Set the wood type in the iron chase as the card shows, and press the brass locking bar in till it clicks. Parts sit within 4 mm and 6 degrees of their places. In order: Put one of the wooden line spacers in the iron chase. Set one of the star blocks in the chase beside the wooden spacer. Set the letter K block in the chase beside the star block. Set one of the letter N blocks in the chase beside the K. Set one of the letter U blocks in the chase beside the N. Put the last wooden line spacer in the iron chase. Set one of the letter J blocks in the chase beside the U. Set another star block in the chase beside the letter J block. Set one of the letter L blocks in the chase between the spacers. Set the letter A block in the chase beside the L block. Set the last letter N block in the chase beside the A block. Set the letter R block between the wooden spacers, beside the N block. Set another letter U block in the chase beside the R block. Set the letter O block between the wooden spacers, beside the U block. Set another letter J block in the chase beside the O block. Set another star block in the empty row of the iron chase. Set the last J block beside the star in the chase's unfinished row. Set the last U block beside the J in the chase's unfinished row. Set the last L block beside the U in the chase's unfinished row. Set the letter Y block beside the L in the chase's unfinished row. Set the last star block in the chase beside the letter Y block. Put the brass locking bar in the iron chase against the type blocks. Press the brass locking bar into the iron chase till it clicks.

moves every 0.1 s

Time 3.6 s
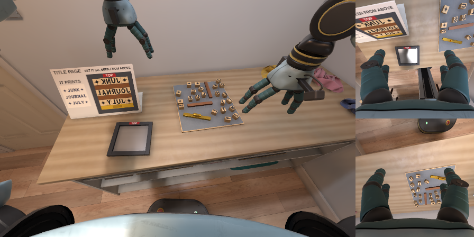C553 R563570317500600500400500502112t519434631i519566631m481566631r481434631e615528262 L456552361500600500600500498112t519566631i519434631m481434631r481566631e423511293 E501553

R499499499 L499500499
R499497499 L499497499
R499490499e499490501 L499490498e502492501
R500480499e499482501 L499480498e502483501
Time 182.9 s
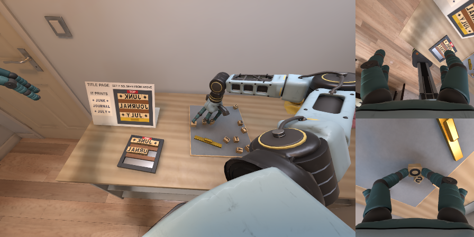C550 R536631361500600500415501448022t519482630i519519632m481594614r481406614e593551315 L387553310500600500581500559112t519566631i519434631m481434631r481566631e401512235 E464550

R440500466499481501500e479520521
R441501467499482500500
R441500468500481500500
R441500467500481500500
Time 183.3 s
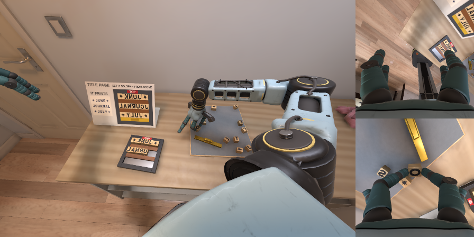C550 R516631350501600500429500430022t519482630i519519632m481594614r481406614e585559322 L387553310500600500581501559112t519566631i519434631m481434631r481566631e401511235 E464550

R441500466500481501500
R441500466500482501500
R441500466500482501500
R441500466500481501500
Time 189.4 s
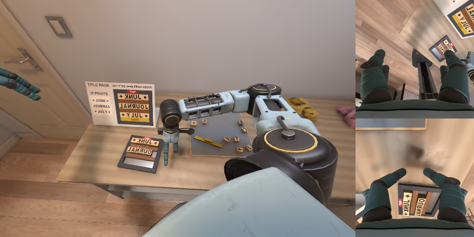C550 R492632324499600500499500400032t519476631i519524631m481594614r481406614e569569330 L387553310500600500581500559112t519566631i519434631m481434631r481566631e401511235 E464550

R572500504500490499500
R572500502500490499500
R571500501500490499500
R571500500499490499500
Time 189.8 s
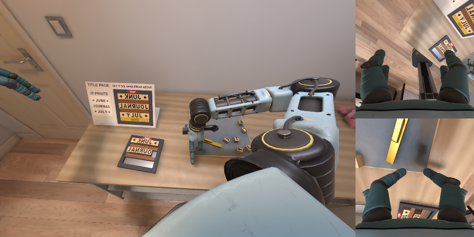C550 R517633325499600501511501401032t519476631i519524631m481594614r481406614e590555317 L387553310500600500581500559112t519566631i519434631m481434631r481566631e401512235 E464550

R571500499499490499500e537455450
R570500498500490499500e532456446
R570499497500490499500
R570499495500490499500
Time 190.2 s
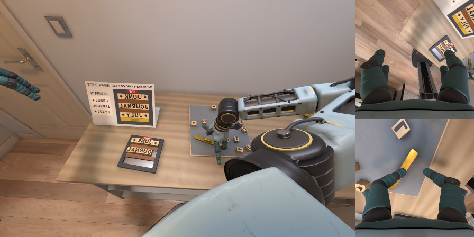C550 R538633326499600500522500402032t519476631i519524631m481594614r481406614e602539299 L387553310500600500581500559112t519566631i519434631m481434631r481566631e401512235 E464550

R570499494500490499500
R569500494500490499500
R564500494500491499500e500473463
R558500495500492499500e499480469
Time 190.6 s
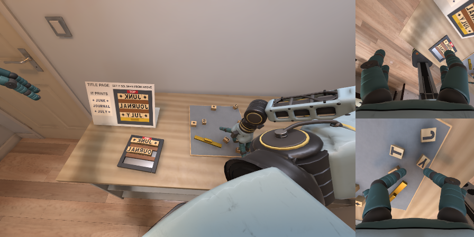C550 R565633324500600500534500406032t519476631i519524631m481594614r481406614e604526283 L386553310500600500581500559112t519566631i519434631m481434631r481566631e401512236 E464550

R546499495500494500500
R533499496500495500500
R519499497
hold
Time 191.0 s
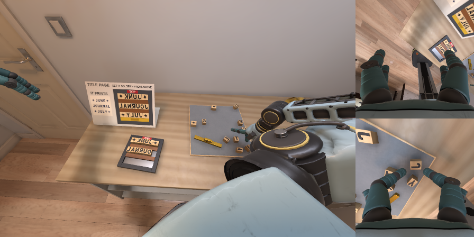C550 R578633323499600500540500408032t519476631i519524631m481594614r481406614e603523276 L386553310500600500581500559112t519566631i519434631m481434631r481566631e401512236 E464550

hold
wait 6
R499499499
hold
R499499498
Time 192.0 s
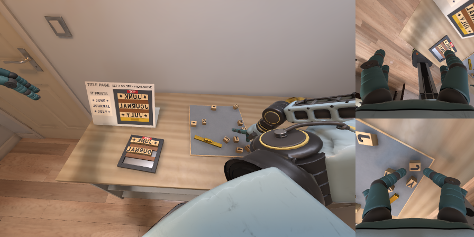C550 R578633323500600500540500409032t519476631i519524631m481594614r481406614e603522276 L386553310500600500581500559112t519566631i519434631m481434631r481566631e401512236 E464550

hold
hold
hold
R499508499
R499515498
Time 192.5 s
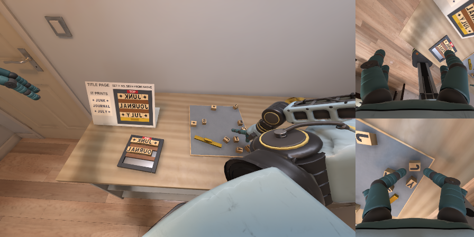C550 R578633323500600500540500409032t519476631i519524631m481594614r481406614e604523277 L386553310500600500581500559112t519566631i519434631m481434631r481566631e401512236 E464550

R499519498
R500516498
R500510498501501499500
R500504498
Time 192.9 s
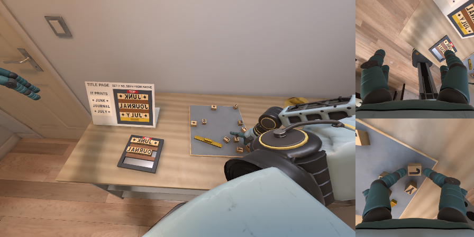C550 R578640322500600500540500408032t519476631i519524631m481594614r481406614e604525281 L386553310500600500581500559112t519566631i519434631m481434631r481566631e401512236 E464550

hold
R500499499500500500500
hold
hold
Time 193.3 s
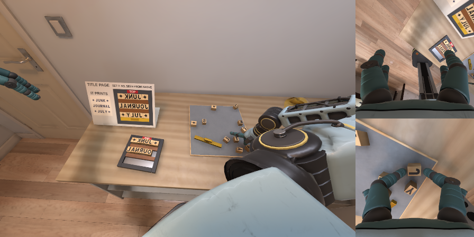C550 R578640322500600500540500408032t519476631i519524631m481594614r481406614e604525281 L386553310500600500581500559112t519566631i519434631m481434631r481566631e401512236 E464550

hold
Rt500506500i500494500
hold
Rt500504500
Rt500502500i500497500
Rt500503499i500495499
